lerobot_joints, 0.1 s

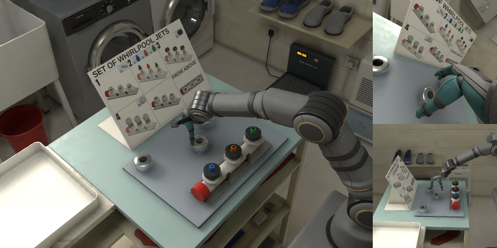R joints -22 29 -15 89 -23 37 62, 597 48 975, 2 10 -99, 82 -57 -4, 81, tips 12 -8 104, 18 87 105, 3 87 105. Torso joints 540. Base. Camera -15 642 1849, 51 -49 -70, -73 -68 -6
{"j1.pos": -21.8, "j2.pos": 29.2, "j3.pos": -15.2, "j4.pos": 88.6, "j5.pos": -22.9, "j6.pos": 36.7, "j7.pos": 62.5, "grip.pos": 100, "thumb_x.pos": 12.4, "thumb_y.pos": -8.4, "thumb_z.pos": 103.6, "index_x.pos": 17.8, "index_y.pos": 86.9, "index_z.pos": 104.9, "middle_x.pos": 2.9, "middle_y.pos": 87.3, "middle_z.pos": 104.7, "t1.pos": 540.2, "forward.pos": 0.0, "left.pos": 0.0, "turn_left.pos": 0.0}

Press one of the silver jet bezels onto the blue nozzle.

{"j1.pos": -5.0, "j2.pos": 32.5, "j3.pos": 2.2, "j4.pos": 85.1, "j5.pos": -9.7, "j6.pos": 26.0, "j7.pos": 36.0, "grip.pos": 100, "thumb_x.pos": 12.4, "thumb_y.pos": -8.4, "thumb_z.pos": 103.6, "index_x.pos": 17.8, "index_y.pos": 87.1, "index_z.pos": 104.8, "middle_x.pos": 2.9, "middle_y.pos": 87.5, "middle_z.pos": 104.7, "t1.pos": 540.1, "forward.pos": 0.0, "left.pos": 0.0, "turn_left.pos": 0.0}
